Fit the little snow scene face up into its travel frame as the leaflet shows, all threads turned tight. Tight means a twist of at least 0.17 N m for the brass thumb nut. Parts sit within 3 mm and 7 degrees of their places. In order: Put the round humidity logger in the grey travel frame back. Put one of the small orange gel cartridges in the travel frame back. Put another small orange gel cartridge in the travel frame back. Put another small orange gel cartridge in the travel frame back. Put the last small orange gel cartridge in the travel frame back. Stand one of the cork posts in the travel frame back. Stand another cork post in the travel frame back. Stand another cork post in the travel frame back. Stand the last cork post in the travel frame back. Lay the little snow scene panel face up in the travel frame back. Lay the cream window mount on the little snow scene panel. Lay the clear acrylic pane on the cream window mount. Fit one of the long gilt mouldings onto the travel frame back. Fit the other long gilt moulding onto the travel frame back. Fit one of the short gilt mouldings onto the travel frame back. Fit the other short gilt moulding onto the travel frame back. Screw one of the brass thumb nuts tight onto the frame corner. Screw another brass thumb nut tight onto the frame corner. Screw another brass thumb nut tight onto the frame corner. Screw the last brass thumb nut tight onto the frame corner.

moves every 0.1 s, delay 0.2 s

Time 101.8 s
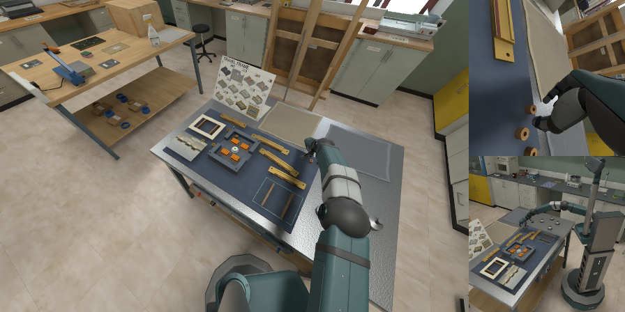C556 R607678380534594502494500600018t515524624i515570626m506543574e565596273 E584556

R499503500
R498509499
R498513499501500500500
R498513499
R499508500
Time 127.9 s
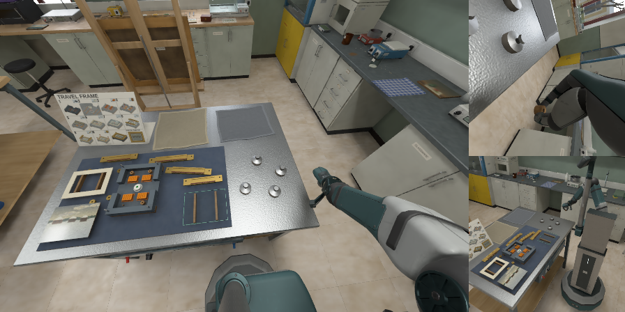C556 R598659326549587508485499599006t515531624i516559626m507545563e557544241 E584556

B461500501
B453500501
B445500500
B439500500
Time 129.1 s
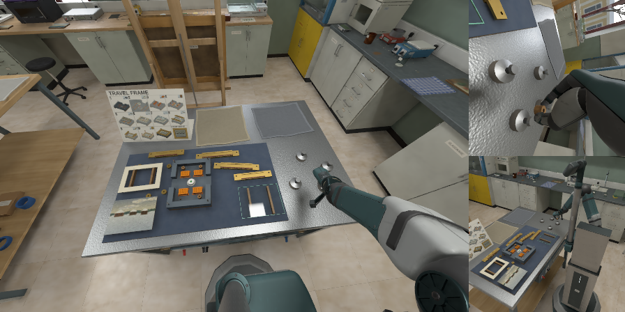C556 R599659326550586508485499599006t515531624i516559626m507545563e560544242 E584556

B466500500
B476500500
B487500500
B496500501
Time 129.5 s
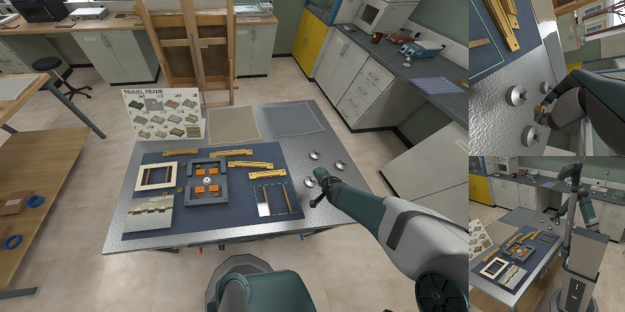C556 R599659326550586508485499599006t515531624i516559626m507545563e558544242 E584556

B500500506
B500500514
B500500522
R498499501 B500500529
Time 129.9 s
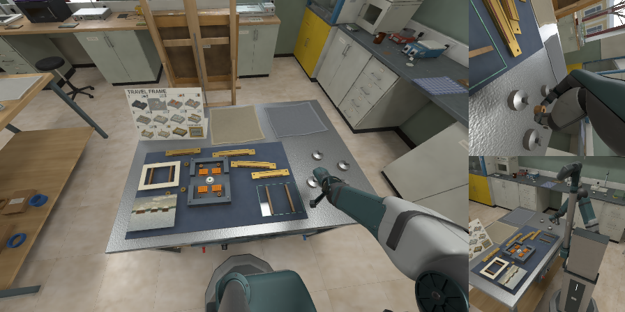C556 R599659326549587508485499599006t515531624i516559626m507545563e557544241 E584556

B500500536
R500500500 B500500543
B500500549
R499500500 B500500555
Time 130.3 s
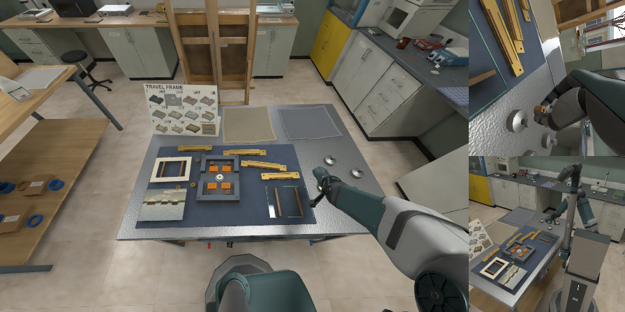C556 R599659326549587508485499599006t515531624i516559626m507545563e557544241 E584556

R499500500500500500500 B500500561
B500500567
B500500571
B500500574
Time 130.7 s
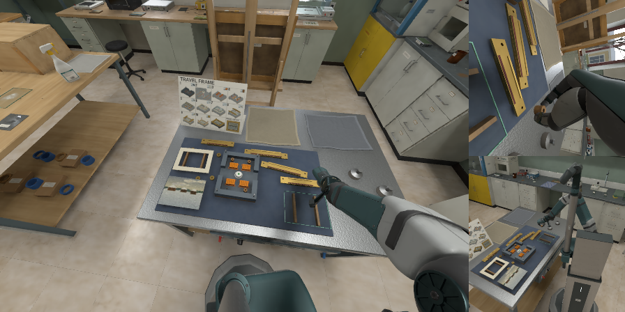C556 R598659326549587508485499599006t515531624i516559626m507545563e556544242 E584556

B500500578
B500500581
B500500583
B500500585
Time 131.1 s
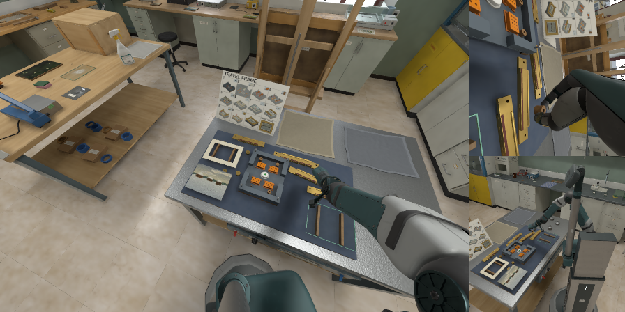C556 R598659326549587508485499599006t515531624i516559626m507545563e558544240 E584556

B500500585
R499500500 B500500585
B500500584
B500500583
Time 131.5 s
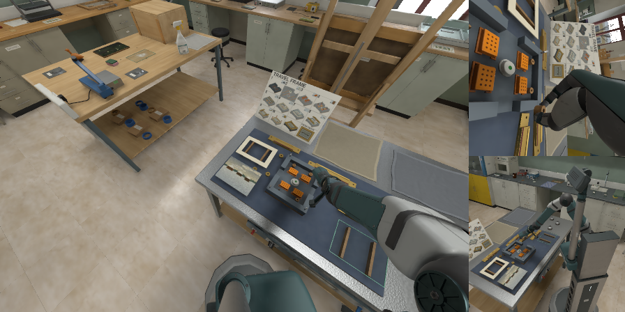C556 R598659326549587508485499599006t515531624i516559626m507545563e558544240 E584556

B500500580
B500500577
B500500574
B500500570
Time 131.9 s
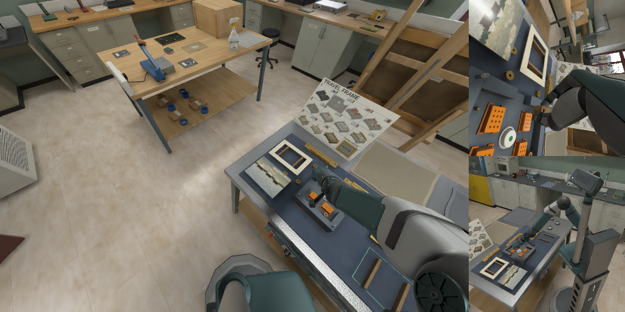C556 R598659326549587508485499599006t515531624i516559626m507545563e556544242 E584556

B500500565
B500500560
R501500500 B500500554
B500500548
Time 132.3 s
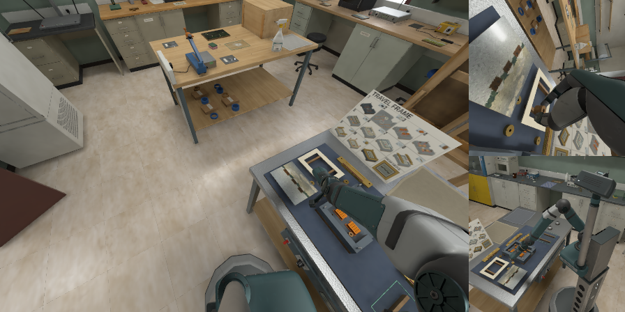C556 R598659326549587508485499599006t515531624i516559626m507545563e558544241 E584556

B500500542
R500499499 B500500535
B500500527
B500500520
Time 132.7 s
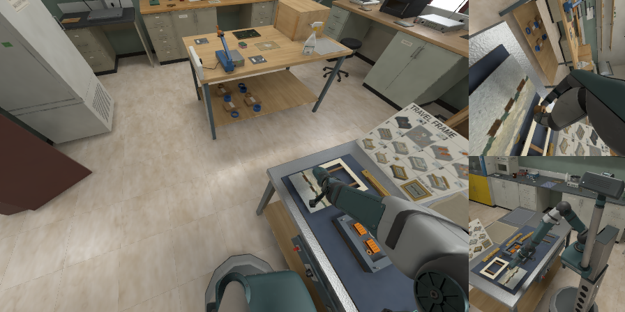C556 R599659326549587508485499599006t515531624i516559626m507545563e557544242 E584556

B500500513
R501500500
hold
hold
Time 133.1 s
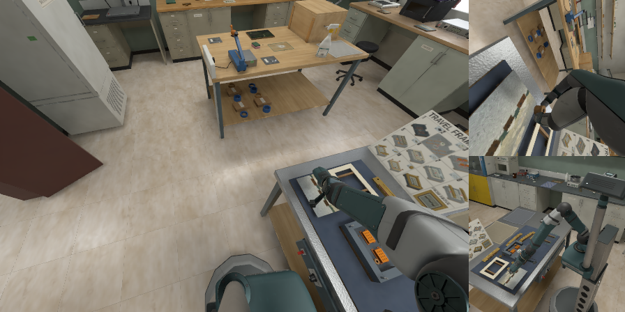C556 R599659326549587508485499599006t515531624i516559626m507545563e557544241 E584556

hold
hold
E494500
E474499
E445499
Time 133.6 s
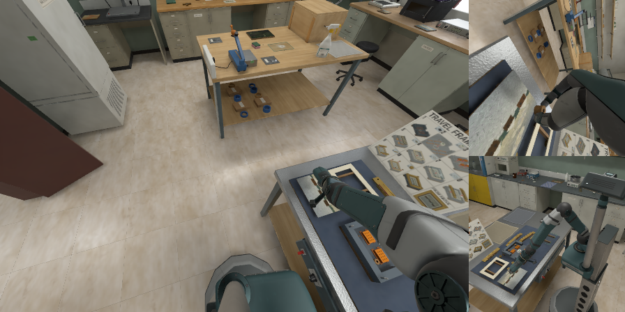C556 R598659327549587509484499599006t515531624i516559626m507545563e557544242 E583556

E412499
E383499
E361498
E348498
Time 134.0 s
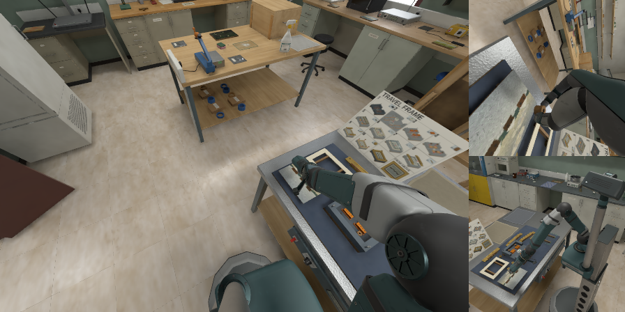C556 R557659356543587526448499586006t515531624i516559626m507545563e550544262 E562556

E345498
E352498
E369498
E395499
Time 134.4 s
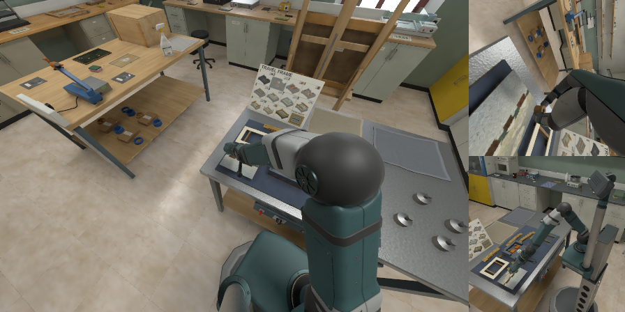C555 R472659365518587547407499537006t515531624i516559626m507545563e524545286 E524555

E428499
hold
hold
hold
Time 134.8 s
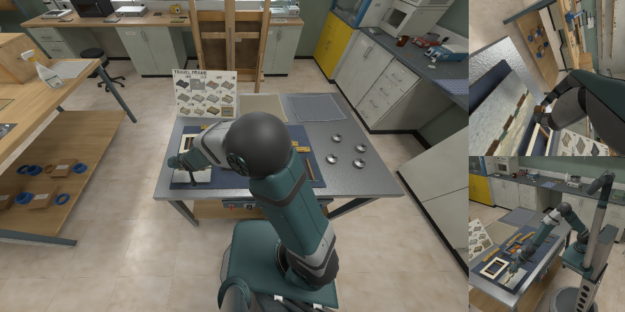C555 R434659350503587550400499507006t515531624i516559626m507545563e507545291 E507555

hold
hold
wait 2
R505488503493507500500
R510479507485515500500
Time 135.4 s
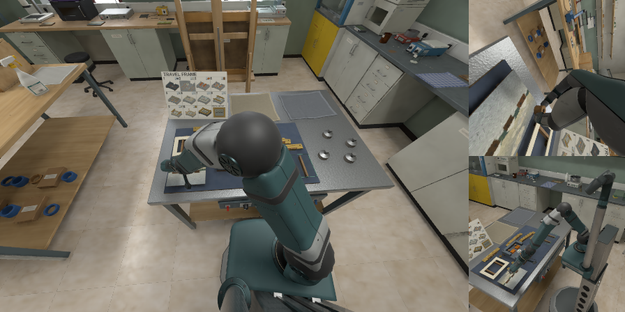C555 R433659349502587550400499506006t515531624i516559626m507545563e507545291 E506555

R515484509480522500500
R517496511478526500500
R516503512478528500500
R517504512479529499500
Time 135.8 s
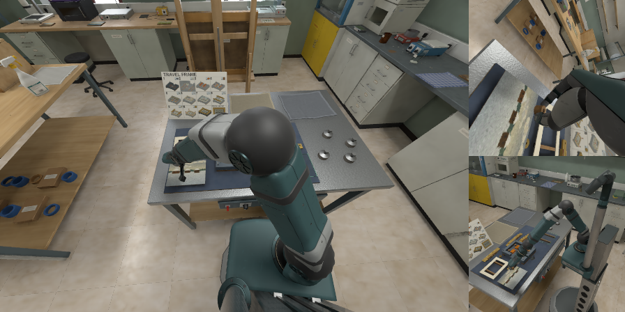C555 R439654352513596523406504534006t515531624i516559626m507545563e511542291 E506555

R519503511480529498500
R519503511481530498500
R518505511482531498500
R519505511483531497500
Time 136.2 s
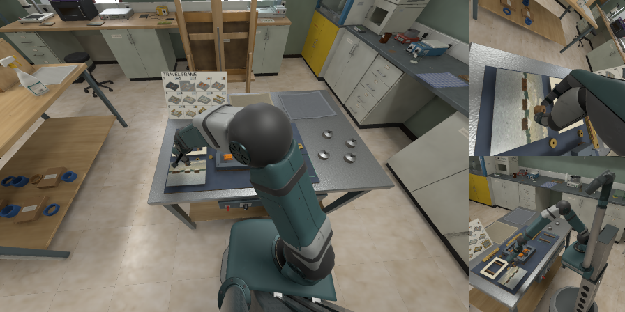C555 R446655355516598486429521567006t515531624i516559626m507545563e511545296 E506555

R520504511484532496500
R519504510485532496500
R519505510486532495500
R520505510486532494500
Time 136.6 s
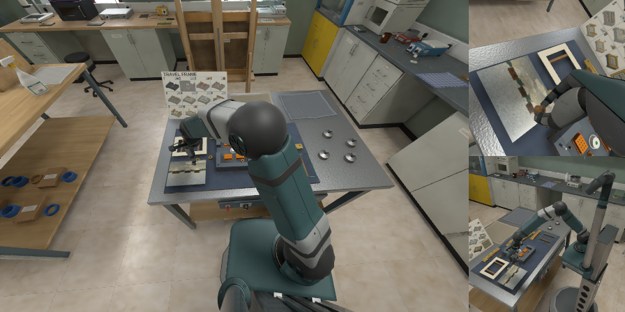C555 R455658358505589454473545585006t515531624i516559626m507545563e511548302 E506555

R520505509487532493500
R520505508488532492500
R520505508488532491500
R519504507489532490500
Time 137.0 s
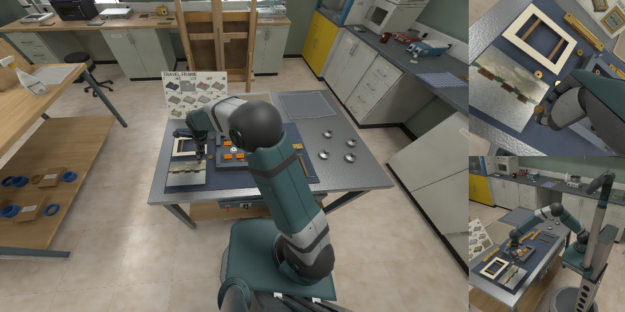C555 R463659361488579440519562577006t515531624i516559626m507545563e512553308 E506555

R519504507490532489500
R519504506491532488500
R519504506491532486500
R518505506491531485500
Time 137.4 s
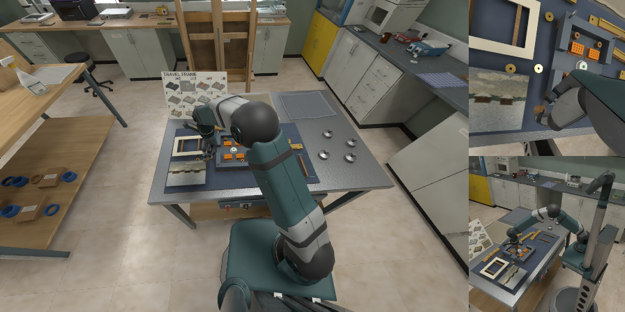C555 R470661364473574438556565552006t515531624i516559626m507545563e512558315 E506555

R518505506492530484500
R518504505493530483500
R518503505494530481500
R517503505494529480500
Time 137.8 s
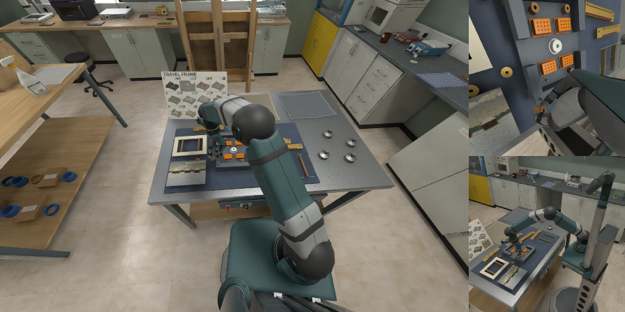C555 R478663367462575446587549506006t515531624i516559626m507545563e513565321 E506555

R517504506494528479500
R517504506494526477500
R516508506494525477500
R515515506495523477500
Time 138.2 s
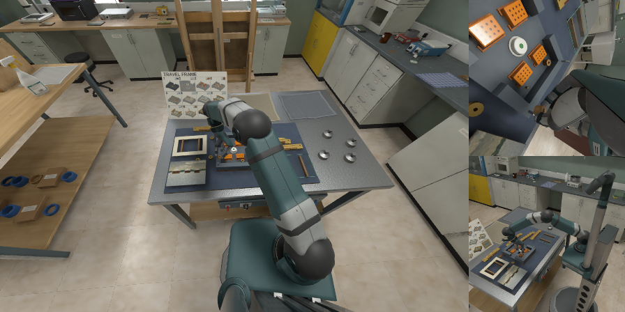C555 R485664370466581453593522470006t515531624i516559626m507545563e513575328 E506555

R511524504497515484500
R505529501499507492500
R501520500
R500507500
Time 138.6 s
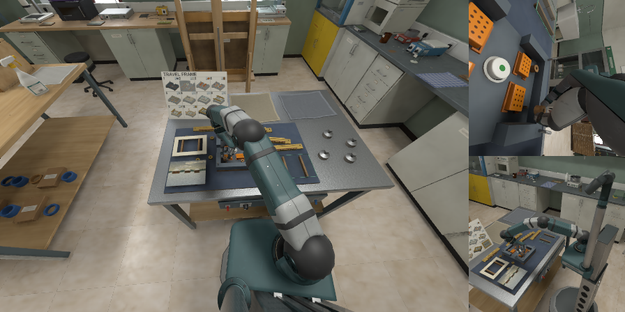C555 R491675371476586456585498448006t515531624i516559626m507545563e512588334 E506555

R500501500500500500500
hold
hold
hold
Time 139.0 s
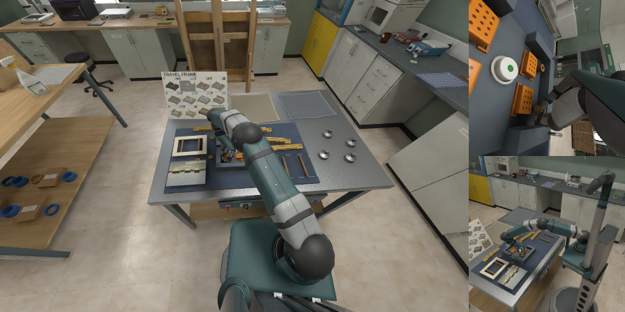C555 R490675372476586456585497448006t515531624i516559626m507545563e512590334 E506555

hold
R501500499
R502501498
R502503498
R501504500
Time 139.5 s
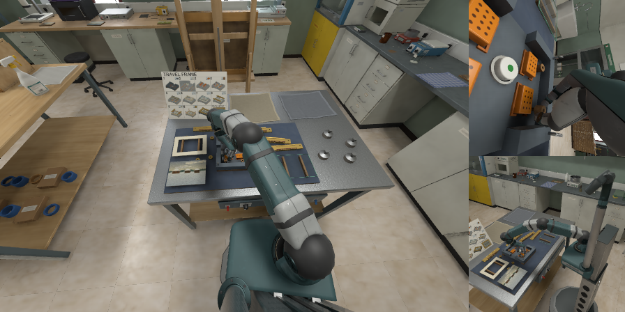C555 R491676371476586456585498448006t515531624i516559626m507545563e512590334 E506555

hold
hold
hold
hold
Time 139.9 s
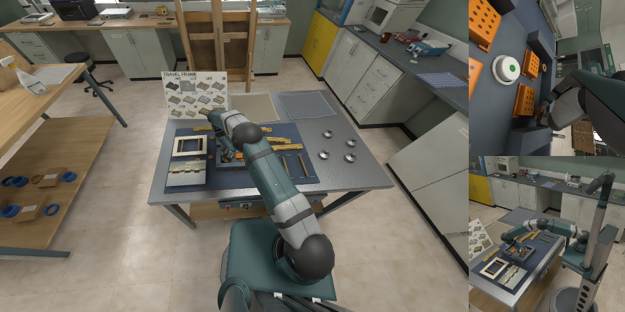C555 R491677371476586456585498448006t515531624i516559626m507545563e512590334 E506555

hold
R500501500
Rt500505499i501493498
Rt500502500i500498500
Rt500499500i500501500
Rt500497500i500503500
Rt500495499i499505499
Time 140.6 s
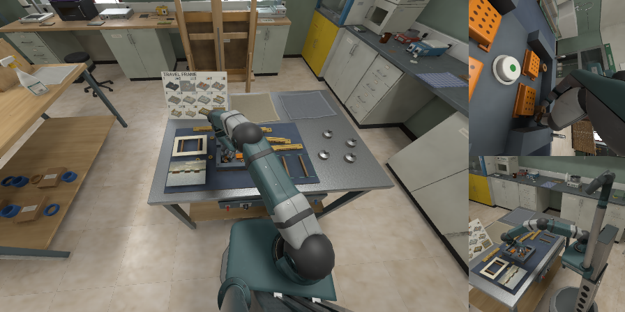C555 R491677371476586456585498448008t515530624i515560626m507545563e512590334 E506555

Rt500496500
Rt500499500i499505500m500499503
Rt500502500i500505500m500499504
Ri500505500m500499503
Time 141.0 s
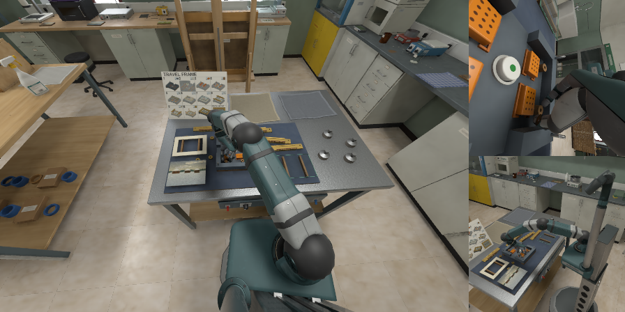C555 R491677371476586456585498448014t515525624i515563625m507545563e512590334 E506555

R501500499m500500502
Ri499504501
Ri499504501
Ri499504501
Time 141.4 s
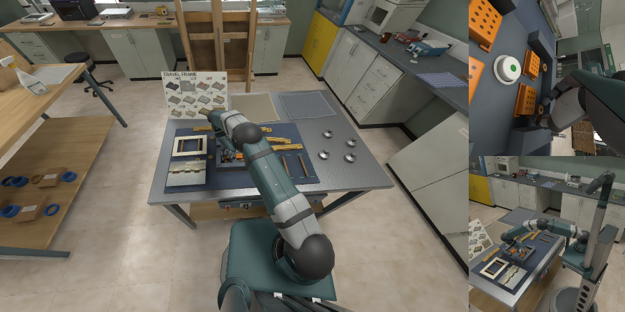C555 R491677371476586456585498448012t515528624i516566625m507543567e512590334 E506555

hold
Ri499504500
hold
hold
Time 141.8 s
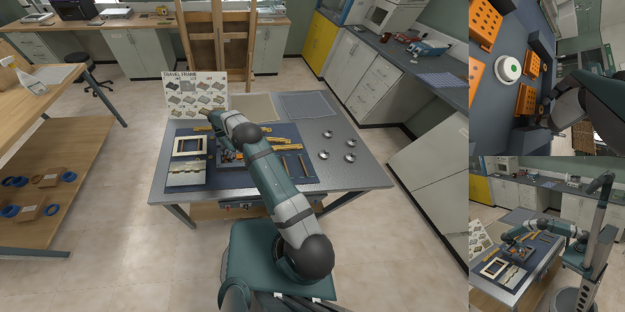C555 R491677371476586456585498448013t515528624i515567625m507544567e512590334 E506555

Ri499503501
hold
hold
hold
hold
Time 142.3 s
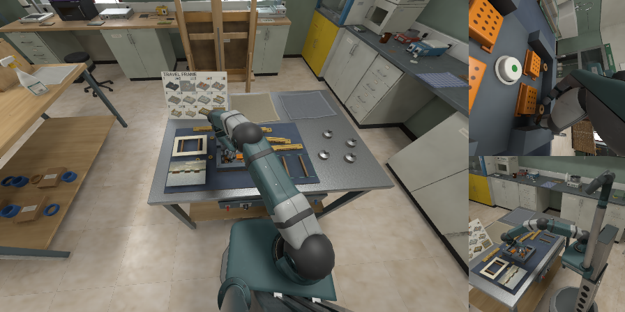C555 R491677371476586456585498448013t515528624i515568626m507544567e512590334 E506555

hold
Ri500501500
hold
R500498500
R500491500i500499500
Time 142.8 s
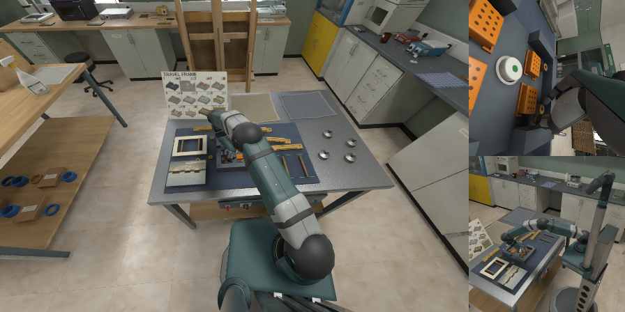C555 R491677371476586456585498448014t515528624i515569626m507544567e512590334 E506555

R500482500t500497500i500501500m500500502
R500467500m500499503
R499457499500498502500i500500499m500499504
R496460497498490510500
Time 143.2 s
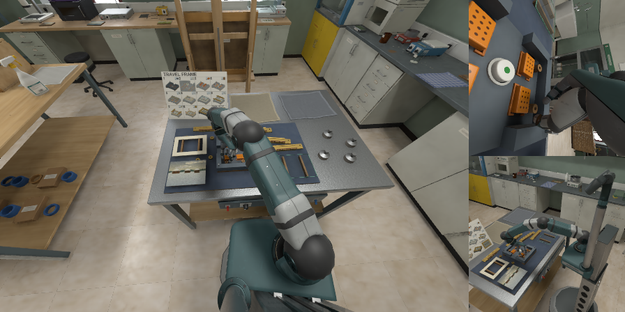C555 R491666371475586456586498448016t515525624i515570626m507543570e513585333 E506555

R492471495496482518500i500499500m499500502
R489487494494477522500m499500502
R488499494494474523500m500501502
R487504494495473523500
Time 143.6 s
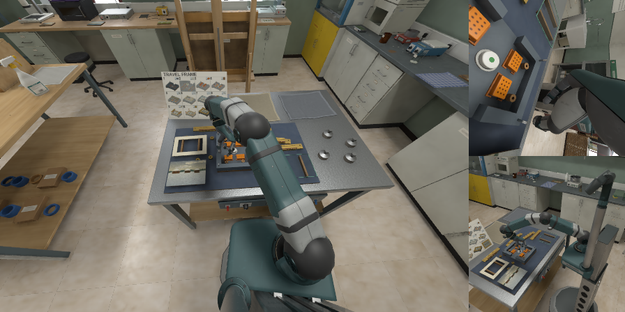C555 R487656369468578446593516468016t515525624i515569625m506542572e513576329 E506555

R487505494495473523500
R487505493495472522500m500501501
R487505494496472521500
R486504494496471521500
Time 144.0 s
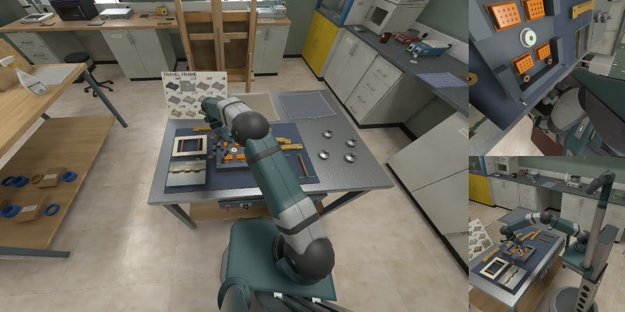C555 R482658365471562427589546504016t515525624i515569626m507543574e512574327 E506555

R486504493496470520500
R486504493495470519500
R486504493495470518500
R486504493496470518500
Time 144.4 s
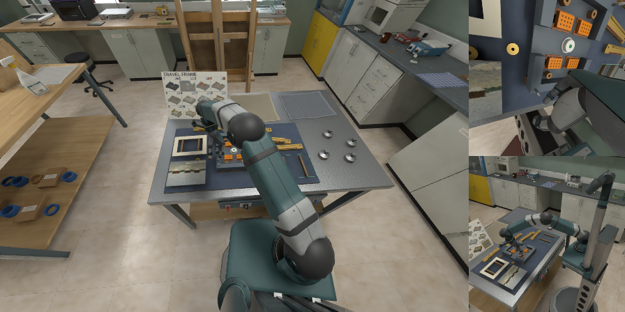C555 R475659361493549413558573536017t515525624i515569626m507544574e508574325 E506555

R486504492496469518500
R486503492496468517500
R485503492496468516500
R486503492496468515500
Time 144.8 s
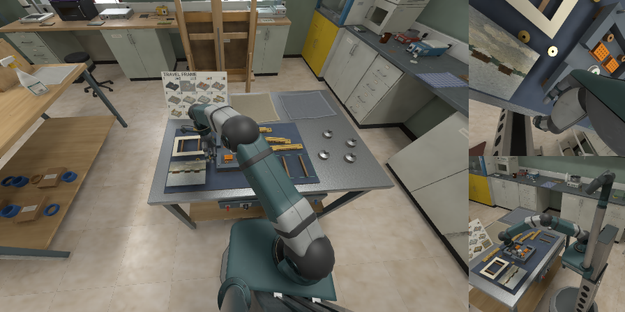C555 R470660358518545413522585549017t515525624i515569626m507544574e504575323 E506555

R486502491496468514500
R487502491496467514500
R487502491497467514500
R487502490497467513500
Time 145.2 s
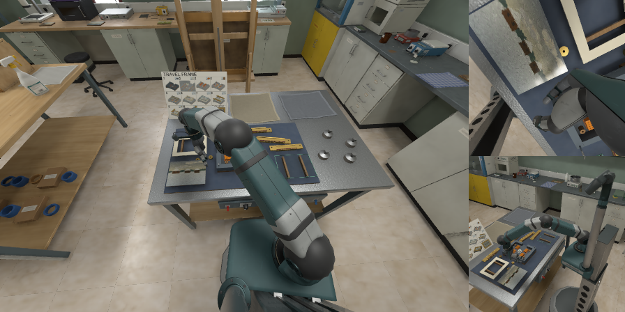C555 R465662354551549429475587542017t515525624i515569626m507544574e500574319 E506555

R487502490497467512500
R487501490497466511500
R488502490497466511500
R489502489497466511500
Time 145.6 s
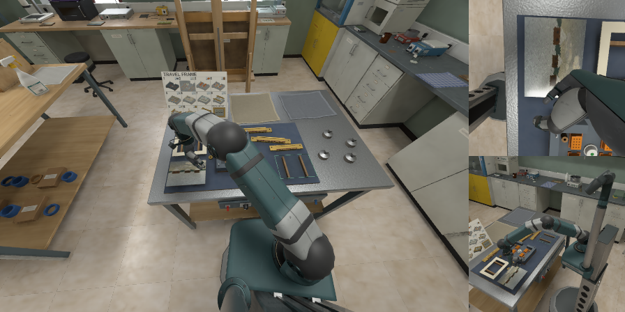C555 R459663351570557458444581517017t515525624i515569626m507544574e496572314 E506555

R489501489497466510500
R489501489498466510500
R489502489498466509500
R490502489498465509500
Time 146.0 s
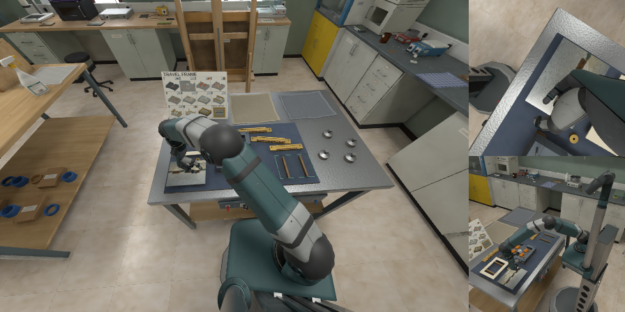C555 R454664347574567493433572482017t515525624i515569626m507544574e494568309 E506555

R491502490498465508500
R491501490499465508500
R491502489499465508500
R491502489500465508500
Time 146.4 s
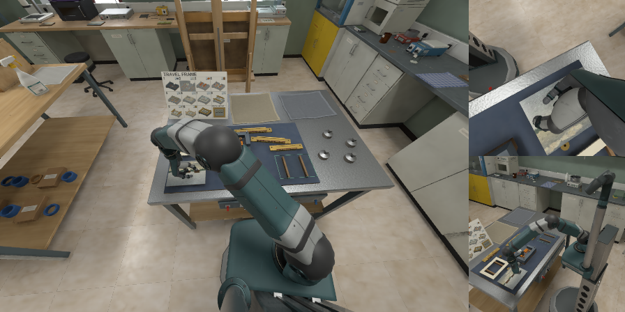C555 R450665345562575523441564451017t515525624i515569626m507544574e493563303 E506555

R491502490500465507500
R492503490500465506500
R492503491501465506500
R492503491502465506500
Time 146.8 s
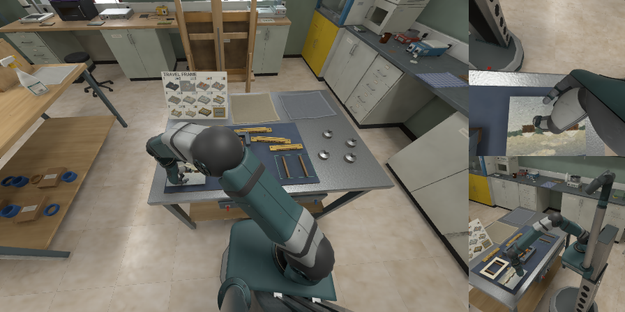C555 R444667340530580551472559424017t515525624i515569626m507544574e494558297 E506555

R492505491502467506500
R494516493502473504500
R496523496501481502500
R498516498501491501500
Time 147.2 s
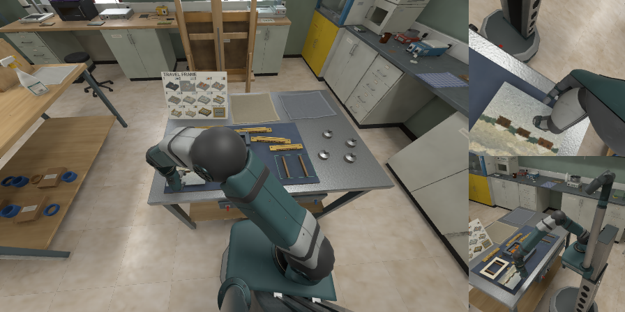C555 R440670338501580560500560420017t515525624i515569626m507544574e494555294 E506555

hold
R501500499500500500500
R500500500
hold
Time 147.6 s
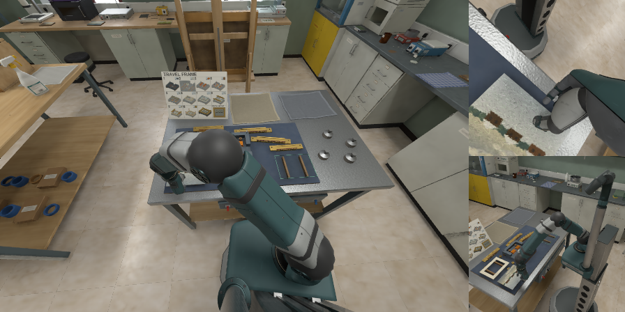C555 R439674337496580560506560420017t515525624i515569626m507544574e493557294 E506555

R500503501
R501513501
R501520504
R500516509
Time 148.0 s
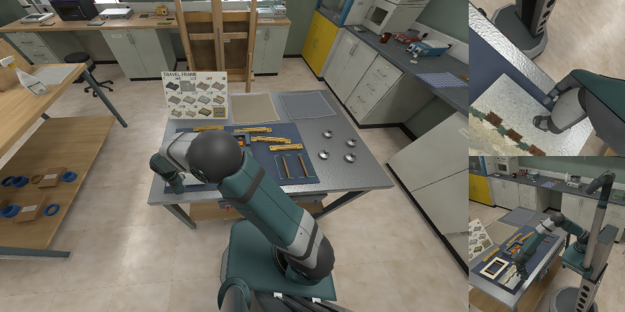C555 R439677338496580560506560420017t515525624i515569626m507544574e492558295 E506555

R500508512
R500502509
hold
hold
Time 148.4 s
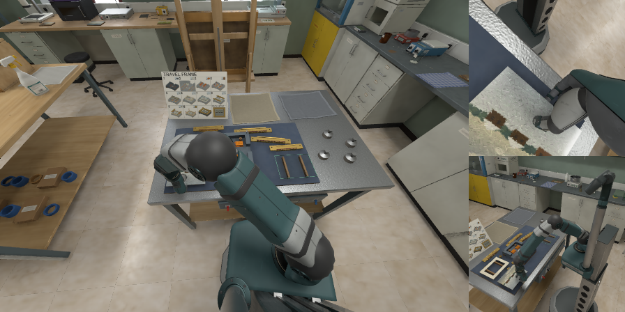C555 R439681341496580560506560420017t515525624i515569626m507544574e490562297 E506555

Rt500504501i500494500
hold
Rt500504500i500494500
Rt500506500i500501500
hold
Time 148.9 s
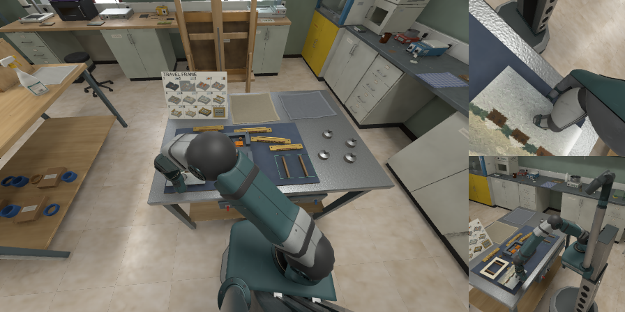C555 R439681342496580560506560420011t515528625i515564626m507544574e490562297 E506555

Rt500505500
Rt500505500
Rt500506500
Rt500502499i500496499
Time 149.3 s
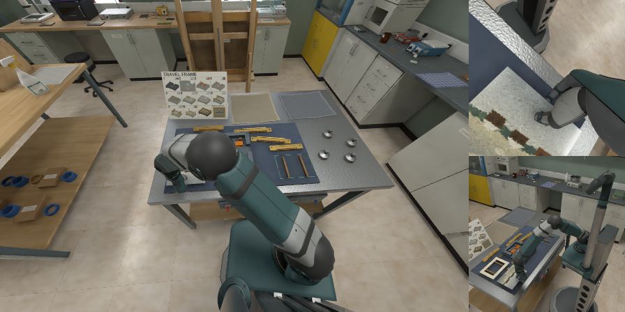C555 R439681342496580560506560420006t515534625i515566626m507544574e490562297 E506555

Rt500505498i501492498m500500499
Rt500506498i501490498m500500497
Rt501507498
Rt501509497i501491498m500500497
Rt501510496i501490497m500500497
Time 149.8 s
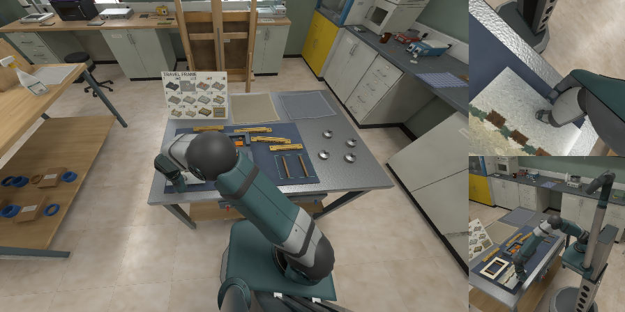C555 R439681342496580560506560420002t515536624i515563625m507544572e490562297 E506555

Rt501510497i502490497m500500497
R501499500
R500494501m500500497
R500487502
